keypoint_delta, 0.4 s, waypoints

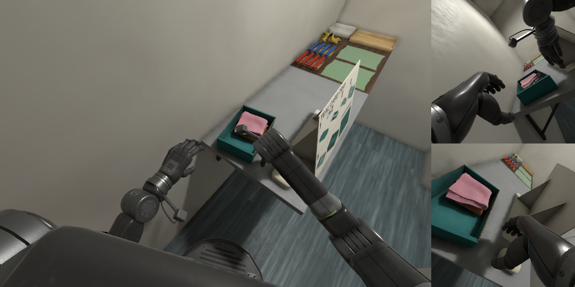R 198 547 359, 1 100 2, 64 -3 77, 72, tips 15 3 124, 21 91 126, 4 91 125, -12 91 122, -27 91 109. L -65 498 317, 37 69 62, -36 72 -59, 62, tips 15 -8 125, 21 -86 126, 4 -86 125, -13 -86 122, -27 -88 109. Base. Head 14 52. Camera 1430, 0 79 61, 100 0 0

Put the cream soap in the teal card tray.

R550528456486494492496506483t500500500i500500500m500499500r500500500l500502499 L500500499502496504499503498t500500500i500500500m500500500r500500500 B500500500
